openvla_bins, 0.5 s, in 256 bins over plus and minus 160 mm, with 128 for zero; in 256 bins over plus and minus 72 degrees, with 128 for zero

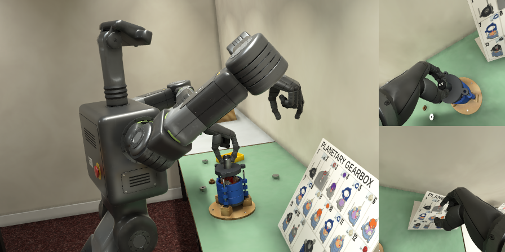R 274 -31 1113, 12 96 25, 94 -3 -35, 21, tips 15 22 124, 15 72 126, 6 44 74, -10 40 66, -22 39 59. L 125 109 1326, 14 96 23, -94 21 -27, 20, tips 16 -27 124, 24 -62 126, 6 -62 125, -10 -43 56, -22 -41 51. Base. Camera 628, -12 -96 -24

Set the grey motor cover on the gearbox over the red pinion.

128 128 128 128 128 128 57 128 128 128 128 128 128 128 128 128 128 128 128 128 128 128 128 129 128 128 128 128 13 127 128 128 128 128 128 128 128 128 128 128 128 128 128 128 128 128 128
